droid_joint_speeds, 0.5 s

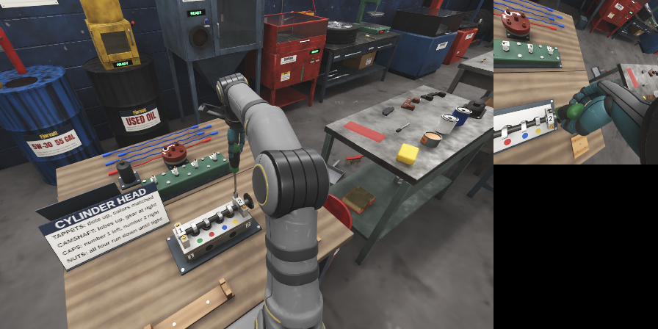R joints 34 23 19 74 -17 71 40, 509 -166 308, -20 30 -93, 56 -74 -36, 28, tips 13 19 104, 20 60 105, 5 59 105. Torso joints 593. Base. Camera 10 112 754, 64 -41 -65, -54 -84 0

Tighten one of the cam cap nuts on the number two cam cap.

[-0.34, 0.20, -0.35, -0.32, 0.08, 0.59, 1.96, 0.84, 0.000, 0.000, 0.000, 0.000, 0.000, 0.000, 0.000, 0.000, 0.000, 0.000, 0.000, 0.000, 0.000]
